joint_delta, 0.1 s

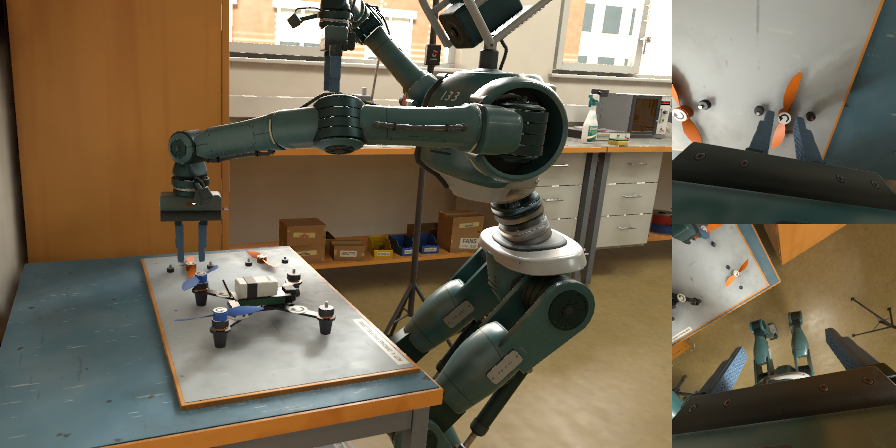R joints 139 32 -98 104 -46 98 -108, 338 -100 1101, 0 0 -100, 0 -100 0, 110. L joints 92 5 -113 41 -71 76 -48, 617 94 778, 1 0 -100, 99 16 0, 28. Torso joints 274. Base. Camera 488 1232 1138, -13 -96 -25, -99 12 5

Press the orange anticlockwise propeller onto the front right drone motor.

L487497498491496491496500 B500500500
